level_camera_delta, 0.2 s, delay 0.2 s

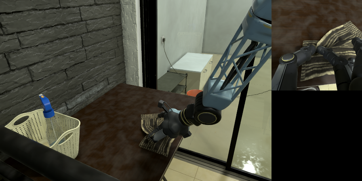R 53 515 656, -57 69 45, 57 -7 82, 0, tips 0 -15 177, 30 98 175, 0 8 179, -30 105 172. Camera 1299, -2 43 90, 100 5 0

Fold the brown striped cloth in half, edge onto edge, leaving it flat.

R515509488503501502501t500509497i500500500m500488496r500504497
